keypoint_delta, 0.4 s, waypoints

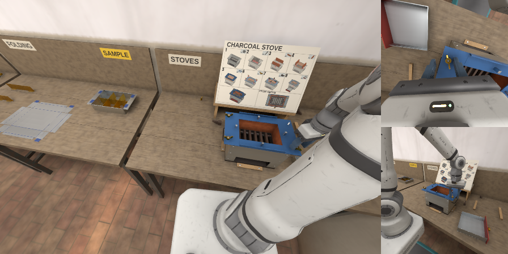R 436 497 300, 0 100 0, -98 0 -18, 44. Base. Camera 674, 0 78 62, 100 0 0

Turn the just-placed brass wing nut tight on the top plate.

R532500512 B500500500
